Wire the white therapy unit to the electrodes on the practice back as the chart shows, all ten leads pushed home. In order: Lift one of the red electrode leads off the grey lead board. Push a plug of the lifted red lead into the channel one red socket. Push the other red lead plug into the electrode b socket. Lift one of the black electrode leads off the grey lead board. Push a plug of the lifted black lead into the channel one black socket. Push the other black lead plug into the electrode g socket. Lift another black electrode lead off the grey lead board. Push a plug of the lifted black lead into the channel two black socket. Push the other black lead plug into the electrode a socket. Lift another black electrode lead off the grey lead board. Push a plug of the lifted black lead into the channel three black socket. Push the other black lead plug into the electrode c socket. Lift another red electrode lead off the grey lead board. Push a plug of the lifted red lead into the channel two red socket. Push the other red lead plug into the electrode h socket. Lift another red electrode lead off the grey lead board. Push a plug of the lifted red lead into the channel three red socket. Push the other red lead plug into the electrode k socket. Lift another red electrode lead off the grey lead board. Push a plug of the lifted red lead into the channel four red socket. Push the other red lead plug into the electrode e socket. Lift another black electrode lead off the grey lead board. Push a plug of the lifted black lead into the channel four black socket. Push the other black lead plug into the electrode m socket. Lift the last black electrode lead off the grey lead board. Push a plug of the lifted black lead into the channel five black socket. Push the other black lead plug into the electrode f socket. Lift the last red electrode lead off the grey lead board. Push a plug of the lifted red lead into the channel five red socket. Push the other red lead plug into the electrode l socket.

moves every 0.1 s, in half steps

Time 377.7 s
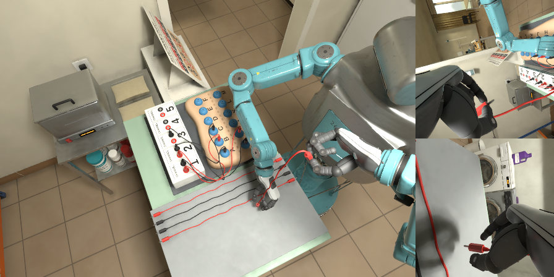C564 R541746300458583462565498424017t515524624i515570626m506543574e526696404 L548629300416554495506500400001t518466606i519443607m507455563e616661256

R497500499501498502500t501502501i500496500
R496502499t501504500i500494500
Rt501505500
Rt500506500i500494500
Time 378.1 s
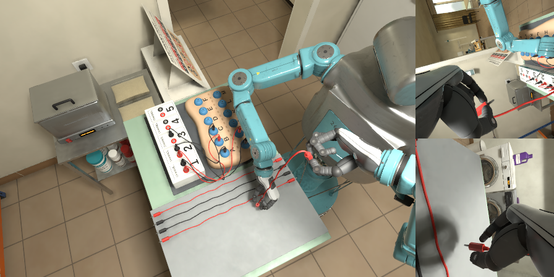C564 R541746300458582462565499424011t516528624i516565626m506543574e526696404 L548629300416554495506500400001t518466606i519443607m507455563e616661256

R499500498i500494500
Rt499504500i500494500 Li502509493
Rt500505500i501494500
Rt500505500
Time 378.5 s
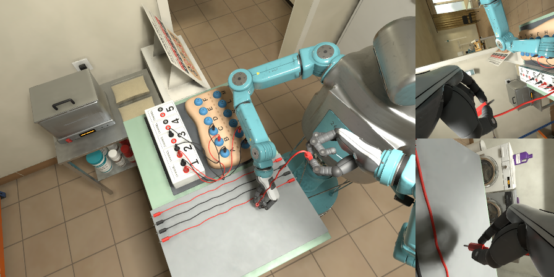C564 R541746300458583462565499424003t515533625i516558626m506543574e526696404 L548629300416554495506500400001t518466606i519443606m507455563e616661256

Rt500505500
Rt501505498i501492497m500500499
R501498502t501511496i502486495m500500497 Lt500493497i502510493
R499488504t502518493i503479491 Lt500492497i503511493
